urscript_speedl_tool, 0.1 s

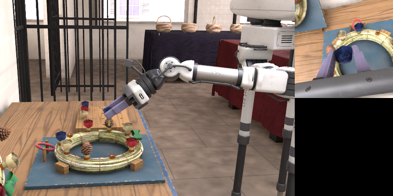R -108 310 997, -80 57 -17, -21 0 98, 36. Base. Camera 482, 1 26 97, 100 -2 0

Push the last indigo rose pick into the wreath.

speedl(in_tool([-0.017, -0.147, 0.018, 0.00, 0.00, 0.00]), a=5)
rq_move(177)
set_base([0.000, 0.000, 0.00])
